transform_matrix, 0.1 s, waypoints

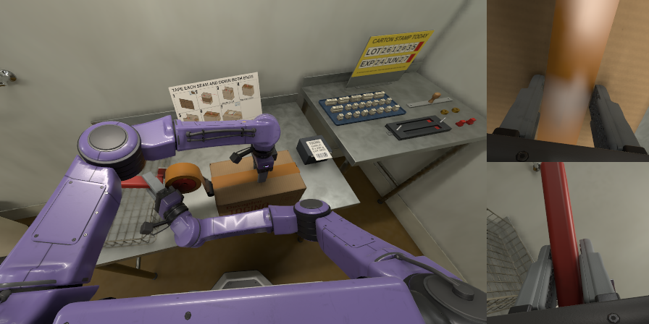R 430 267 240, 73 65 23, 7 -40 91, 26. L 474 -86 176, 0 0 -100, 99 15 0, 48. Base. Head -4 54. Camera 122 -3 733, 59 -4 -81, -7 -100 0
right matrix: -0.683 0.068 0.727 0.430 0.649 -0.401 0.647 0.267 0.335 0.914 0.230 0.240; gripper: 0.026
left matrix: -0.149 0.989 0.002 0.474 0.989 0.149 -0.003 -0.086 -0.003 0.002 -1.000 0.176; gripper: 0.048
base: 0.000 0.000 0.000
head: -0.069 0.944

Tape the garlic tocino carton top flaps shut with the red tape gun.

right matrix: -0.668 0.077 0.740 0.435 0.605 -0.523 0.600 0.243 0.433 0.849 0.303 0.250; gripper: 0.000
left matrix: -0.149 0.989 -0.017 0.473 0.989 0.149 -0.004 -0.086 -0.001 -0.018 -1.000 0.170
head: -0.061 0.940
